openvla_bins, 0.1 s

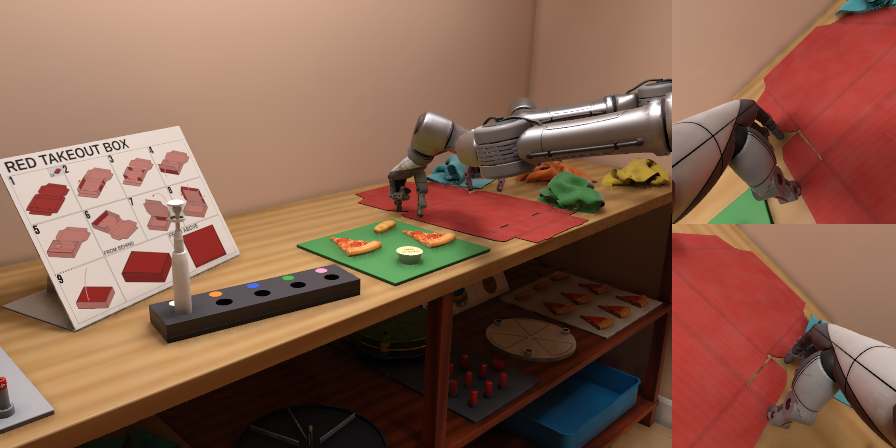R 428 -107 1904, 8 97 24, -81 -7 58, 46, tips 12 8 133, 16 93 135, 7 47 80, -11 44 71. L 188 -38 1678, 5 98 21, 56 15 -81, 46, tips 12 -8 133, 16 -94 134, 7 -47 80, -11 -43 72. Base. Camera 1360, 0 -96 -30

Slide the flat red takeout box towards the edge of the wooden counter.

129 127 128 128 128 128 114 128 128 128 128 128 128 128 128 128 128 128 128 128 127 128 128 128 128 113 128 128 128 128 128 128 128 128 128 128 128 128 128 128 128
